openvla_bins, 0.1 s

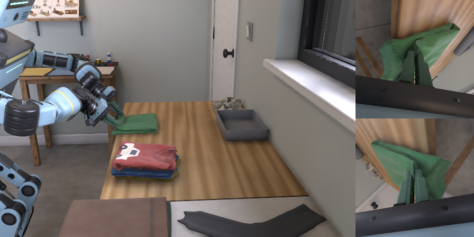R -271 22 1490, 65 49 58, -71 67 22, 4. L -274 -28 1623, 68 73 -2, 71 -67 -21, 4. Base. Camera 602, 0 -93 -36

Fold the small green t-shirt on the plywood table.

126 129 129 128 128 128 0 126 129 128 128 128 128 15 128 128 128
